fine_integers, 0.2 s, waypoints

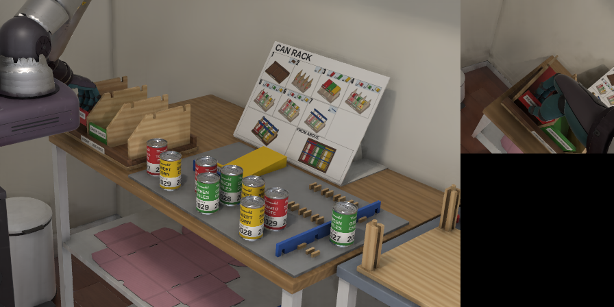R 351 316 901, 13 8 -99, 94 31 15, 4, tips 16 29 126, 22 51 122, 5 47 117, -11 44 112, -28 70 109. Base. Camera -618 -1530 1662, 59 71 -39, 78 -63 4
35134,31582,90084,17994,24892,2206,433,1609,2943,12574,2164,5077,12157,538,4673,11685,-1099,4353,11167,-2792,6990,10945,0,0,0

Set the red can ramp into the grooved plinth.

35130,31586,89910,17983,24897,2214,0,1338,4308,12237,2052,4550,11913,484,3983,11168,-1071,4314,11160,-2781,7065,10945,-8,14,0
